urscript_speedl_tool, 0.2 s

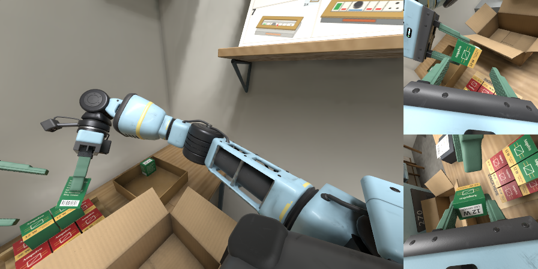R -298 248 239, -5 74 -67, -63 50 59, 53. L -365 234 195, 83 48 28, -3 54 -84, 84. Base. Camera 467, 0 44 90, 100 0 0

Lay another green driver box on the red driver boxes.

speedl(in_tool([0.057, -0.025, 0.011, 0.29, 0.10, -0.43]), a=5) # right
rq_move(152) # right
speedl(in_tool([0.044, 0.004, -0.010, -0.05, 0.27, 0.37]), a=5) # left
rq_move(60) # left
set_base([0.000, 0.000, 0.00])
